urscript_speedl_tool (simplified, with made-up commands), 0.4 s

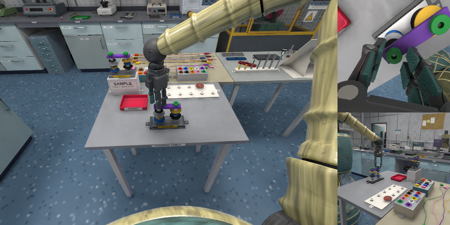R -49 443 550, 0 100 0, 64 1 -77, 38. Camera 594, 0 68 73, 100 0 0

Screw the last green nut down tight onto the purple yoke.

speedl(in_tool([0.001, 0.000, 0.000, -0.02, 0.00, -2.07]), a=5)
rq_move(169)
